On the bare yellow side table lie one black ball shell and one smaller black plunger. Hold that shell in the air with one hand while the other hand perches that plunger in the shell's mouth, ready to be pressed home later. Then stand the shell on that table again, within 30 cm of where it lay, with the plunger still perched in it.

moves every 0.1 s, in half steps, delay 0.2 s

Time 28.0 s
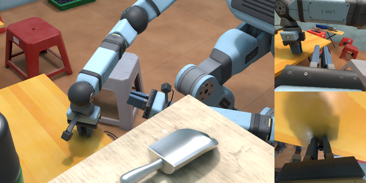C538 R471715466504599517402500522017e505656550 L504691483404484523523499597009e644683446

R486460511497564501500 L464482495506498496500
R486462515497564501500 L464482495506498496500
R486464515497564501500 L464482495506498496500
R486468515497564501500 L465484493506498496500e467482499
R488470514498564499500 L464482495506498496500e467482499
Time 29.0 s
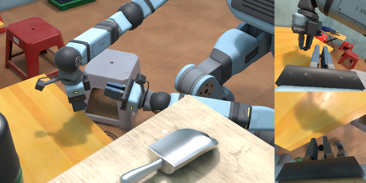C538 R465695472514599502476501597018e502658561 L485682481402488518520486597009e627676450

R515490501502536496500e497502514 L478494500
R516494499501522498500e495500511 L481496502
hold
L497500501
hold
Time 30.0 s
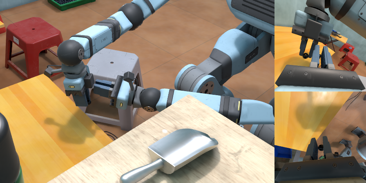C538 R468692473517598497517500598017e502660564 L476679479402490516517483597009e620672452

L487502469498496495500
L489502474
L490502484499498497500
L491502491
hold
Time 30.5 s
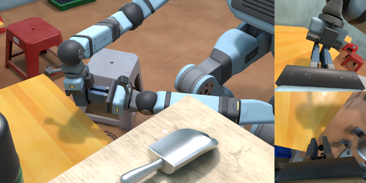C538 R468692473517598497517500598017e502660564 L473679470401495513514484598009e617669450

L499504502
hold
hold
hold
L500502500500498504500
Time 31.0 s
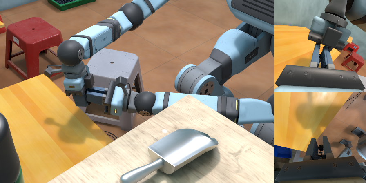C538 R468692473517598497517500598017e502660564 L472680470401496513513483598009e616668450

L500504500501494507500
L499506502502496505500
L499506502
L500504500
L500506500
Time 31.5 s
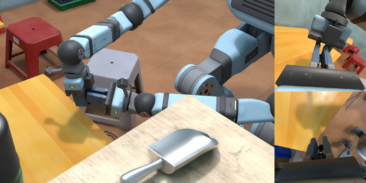C538 R468692473517598497517500598017e502660564 L472681470401492510512483598009e616669452

L500504500
L499502502
R502500501500502500500 L499502502
L500502500
R501498498
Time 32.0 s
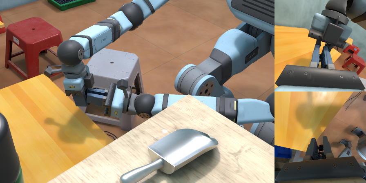C538 R468692473517599497517500598017e502660564 L472682471401492511512483598009e616669452

hold
hold
L499502502
L499504502
hold
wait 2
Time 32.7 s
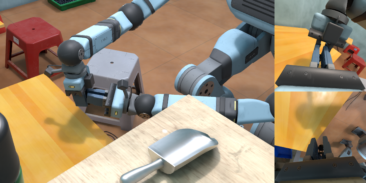C538 R468692473517599497518500598017e502660564 L472682471401492510512483598009e616669452

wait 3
L499504502500500500513
hold
hold
L498500504
hold
hold
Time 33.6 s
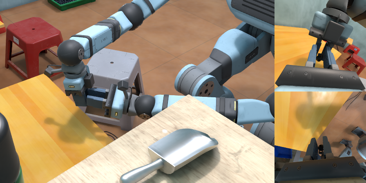C538 R468692473517599497518500598017e502660564 L472683470401492510512483598022e616669452

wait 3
Le495488488
Le489478477
Le488472476
Le488470476
Le486468475
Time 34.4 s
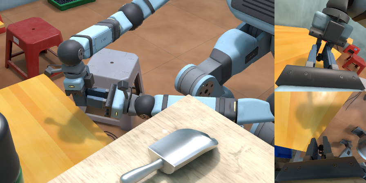C538 R468692473517599497518500598017e502660564 L472683470401492510512483598022e615667449

L502500501
L509498500e506498488
L526496498e529514483
L546494494e549530478
R485508499 L559492494e565540479
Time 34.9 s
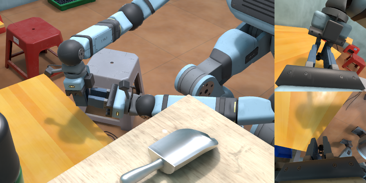C538 R469692473517598497518500598017e502660564 L473683471401492510512483598022e614662444

R464518495498500504500 L564484492e573544481
R452538484495500509500 L555482494e558528478
R450560475490502515500 L540484496e539510477
R460574473490502515500 L523488498
R474576480494500512500
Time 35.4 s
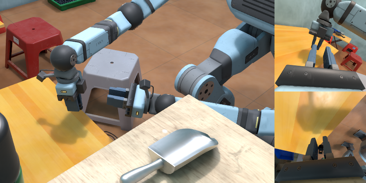C538 R462696471514599495518502598017e501658562 L488680469401492510512483598022e630671438

R486564488495500509500
R494546495
R499526497
hold
hold
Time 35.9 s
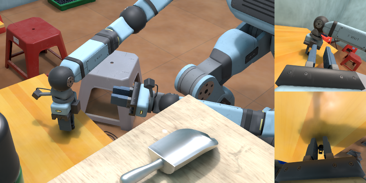C538 R455714466505599490518509598017e504659556 L491678469401492510512483598022e633672436

R500504500
R499508502501502498500
R502508501
R502506501500500500500
R500506500
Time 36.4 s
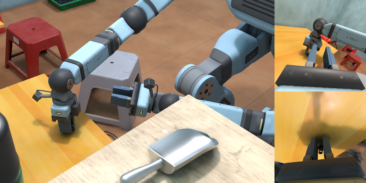C538 R455716467506599490519509598017e505659556 L491678469401492510512483598022e633672436

R500504500
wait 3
R500502500
hold
hold
R500502500500500500510 L500500500
hold
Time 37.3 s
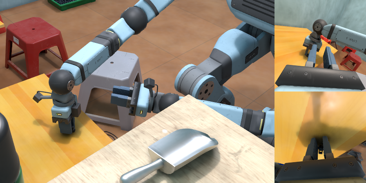C538 R455717467506599490519509598017e505659556 L491678469401492510512483598022e633672436

hold
hold
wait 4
R498498499
R497494501
R495482502
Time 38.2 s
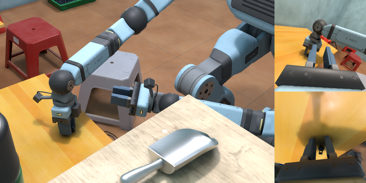C538 R455717467506599490519509598027e505659556 L491678469401492510512483598022e633672436

R489466503
R483448503
R480436503
R480434503
R483442503
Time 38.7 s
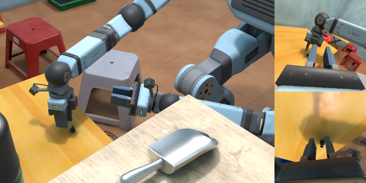C538 R453708467506599490519509598027e503657557 L491678469401492510512483598022e633672436

R487462503
R493484501
hold
hold
hold
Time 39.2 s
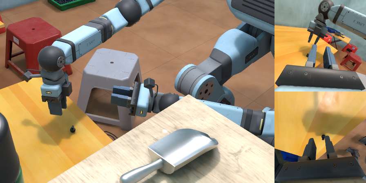C538 R449697468506599490519509598027e499652557 L491678469401492510512483598022e633672436

hold
hold
hold
hold
hold
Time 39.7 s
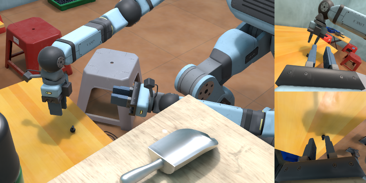C538 R449697468506599490519509598027e499652557 L491678469401492510512483598022e633672436

hold
hold
hold
hold
hold
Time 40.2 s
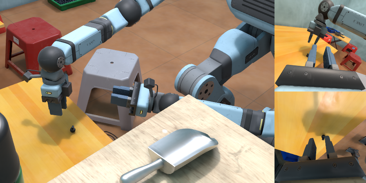C538 R449697468506599490519509598027e499652557 L491678469401492510512483598022e633672436

done
